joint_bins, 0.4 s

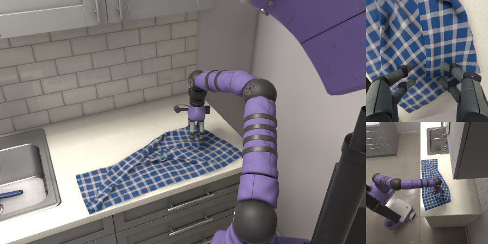R joints 96 56 49 73 -41 68 33, 261 -568 973, 2 0 -100, 19 -98 0, 50, tips 18 -33 147, 18 33 147, -18 33 147, -18 -33 146. Torso joints 584. Camera 168 629 1860, 10 -82 -57, -99 -12 0

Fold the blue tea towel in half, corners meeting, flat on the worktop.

125 135 124 116 126 132 121 101 128 128 128 128 128 128 128 128 128 128 128 128 128
